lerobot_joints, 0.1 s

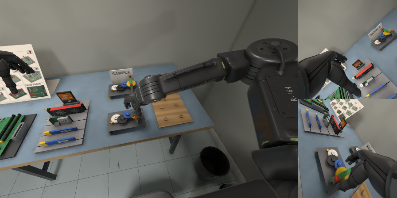R joints 103 34 -109 123 57 -56 69, 455 -16 116, -1 0 -100, 83 56 -1, 62, tips 13 0 104, 20 75 106, 5 74 106, -8 34 56, -18 33 50. L joints -18 122 31 112 97 -58 43, 501 306 302, 0 0 -100, -100 0 0, 81, tips 13 10 103, 18 -89 104, 3 -90 105, -11 -90 102, -24 -88 86. Torso joints 713. Base. Head -12 47. Camera 133 -15 532, 66 -14 -73, -21 -98 0
{"right_j1.pos": 102.7, "right_j2.pos": 34.1, "right_j3.pos": -109.2, "right_j4.pos": 123.3, "right_j5.pos": 56.8, "right_j6.pos": -55.8, "right_j7.pos": 68.9, "right_grip.pos": 77, "right_thumb_x.pos": 12.6, "right_thumb_y.pos": -0.2, "right_thumb_z.pos": 104.4, "right_index_x.pos": 19.9, "right_index_y.pos": 74.5, "right_index_z.pos": 105.6, "right_middle_x.pos": 5.3, "right_middle_y.pos": 74.4, "right_middle_z.pos": 105.8, "right_ring_x.pos": -8.2, "right_ring_y.pos": 34.1, "right_ring_z.pos": 55.6, "right_little_x.pos": -17.6, "right_little_y.pos": 32.8, "right_little_z.pos": 50.1, "left_j1.pos": -17.8, "left_j2.pos": 121.6, "left_j3.pos": 30.6, "left_j4.pos": 112.4, "left_j5.pos": 97.2, "left_j6.pos": -57.7, "left_j7.pos": 42.6, "left_grip.pos": 100, "left_thumb_x.pos": 12.6, "left_thumb_y.pos": 10.3, "left_thumb_z.pos": 103.3, "left_index_x.pos": 17.8, "left_index_y.pos": -89.0, "left_index_z.pos": 104.3, "left_middle_x.pos": 3.3, "left_middle_y.pos": -89.5, "left_middle_z.pos": 105.3, "left_ring_x.pos": -10.6, "left_ring_y.pos": -90.1, "left_ring_z.pos": 102.1, "left_little_x.pos": -23.7, "left_little_y.pos": -87.9, "left_little_z.pos": 85.7, "t1.pos": 712.6, "forward.pos": 0.0, "left.pos": 0.0, "turn_left.pos": 0.0, "pan.pos": -12.0, "tilt.pos": 47.1}

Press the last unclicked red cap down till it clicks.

{"right_j1.pos": 107.8, "right_j2.pos": 36.6, "right_j3.pos": -107.8, "right_j4.pos": 125.1, "right_j5.pos": 63.4, "right_j6.pos": -56.4, "right_j7.pos": 65.8, "right_grip.pos": 88, "right_thumb_x.pos": 12.6, "right_thumb_y.pos": -2.2, "right_thumb_z.pos": 104.4, "right_index_x.pos": 19.9, "right_index_y.pos": 80.4, "right_index_z.pos": 105.4, "right_middle_x.pos": 5.3, "right_middle_y.pos": 80.5, "right_middle_z.pos": 105.6, "right_ring_x.pos": -8.2, "right_ring_y.pos": 34.1, "right_ring_z.pos": 55.6, "right_little_x.pos": -17.4, "right_little_y.pos": 32.8, "right_little_z.pos": 50.2, "left_j1.pos": -17.7, "left_j2.pos": 121.6, "left_j3.pos": 30.6, "left_j4.pos": 112.5, "left_j5.pos": 97.2, "left_j6.pos": -57.7, "left_j7.pos": 42.7, "left_grip.pos": 100, "left_thumb_x.pos": 12.6, "left_thumb_y.pos": 10.3, "left_thumb_z.pos": 103.3, "left_index_x.pos": 17.8, "left_index_y.pos": -89.0, "left_index_z.pos": 104.3, "left_middle_x.pos": 3.3, "left_middle_y.pos": -89.5, "left_middle_z.pos": 105.3, "left_ring_x.pos": -10.6, "left_ring_y.pos": -90.1, "left_ring_z.pos": 102.1, "left_little_x.pos": -23.7, "left_little_y.pos": -87.9, "left_little_z.pos": 85.7, "t1.pos": 712.7, "forward.pos": 0.0, "left.pos": -0.1, "turn_left.pos": 0.0, "pan.pos": -11.8, "tilt.pos": 46.9}
